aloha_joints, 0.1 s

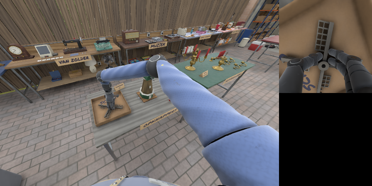R joints 89 -13 -113 67 -70 10 -8, 733 303 26, -5 -1 -100, -100 2 5, 17, tips 0 -21 175, 15 18 178, -15 19 178. Torso joints 647. Base. Camera 141 4 769, 73 3 -68, 5 -100 0
[1.559, -0.229, -1.964, 1.161, -1.225, 0.181, -0.140, 0.11, 0.000, -0.021, 0.175, 0.015, 0.018, 0.178, -0.015, 0.019, 0.178, 0.647, 0.000, 0.000, 0.000]

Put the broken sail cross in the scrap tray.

[1.565, -0.227, -1.959, 1.167, -1.230, 0.183, -0.138, 0.16, 0.000, -0.027, 0.176, 0.015, 0.024, 0.178, -0.015, 0.023, 0.178, 0.647, 0.000, 0.000, 0.000]
